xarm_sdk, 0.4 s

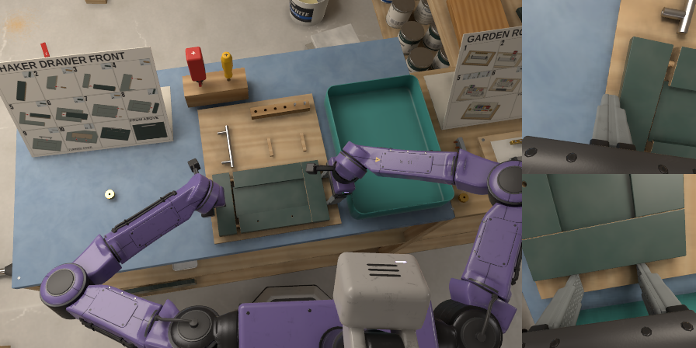R 455 -79 889, -1 15 -99, 99 11 0, 70. L 421 259 901, 17 1 -99, 10 -99 1, 0. Base. Camera 86 125 2066, 33 -1 -94, -4 -100 0
right.set_servo_cartesian([454.8, -78.8, 888.5, 179.9, -8.7, 96.3])
right.set_gripper_position(636)
left.set_servo_cartesian([421.4, 258.7, 900.7, 179.3, -9.9, 6.1])
left.set_gripper_position(0)
base.move(0.0, 0.0, 0.0)

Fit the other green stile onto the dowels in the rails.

right.set_servo_cartesian([454.4, -77.9, 888.8, 179.9, -8.7, 96.3])
left.set_servo_cartesian([423.5, 242.6, 887.0, 179.2, -10.0, 6.1])
left.set_gripper_position(3)
base.move(0.1, 0.0, 0.0)
